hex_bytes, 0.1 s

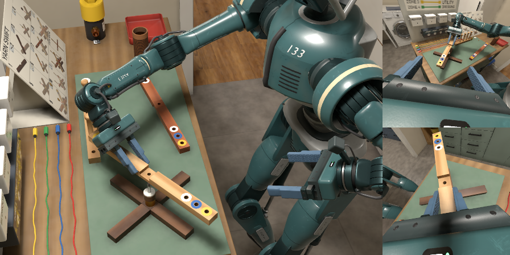R -137 1071 998, 58 64 -51, -66 0 -75, 32. L 189 891 805, -84 39 38, 45 11 88, 110. Base. Camera 1221, 0 69 73, 100 0 0

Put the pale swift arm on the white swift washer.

7F680080D800800800FE2800800800800800800000800800800
